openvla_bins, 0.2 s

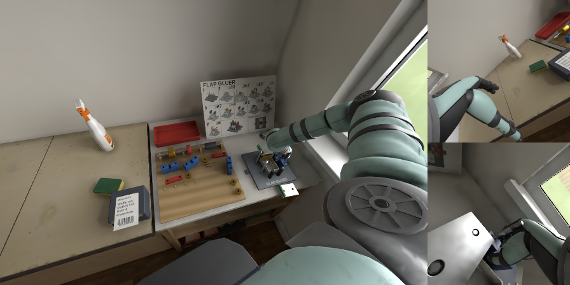R 320 77 780, -4 67 74, 93 -24 26, 21, tips 12 22 104, 18 55 105, 4 56 105. L -502 217 250, -4 65 76, 46 69 -56, 81, tips 13 10 103, 18 -89 104, 3 -90 105. Base. Head -27 44. Camera 1385, 5 -65 -76

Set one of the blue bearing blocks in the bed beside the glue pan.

128 128 128 128 128 128 94 128 127 128 128 129 128 128 128 128 128 128 128 128 128 128 255 128 128 128 128 128 128 128 128 128 128 128 128 128 128
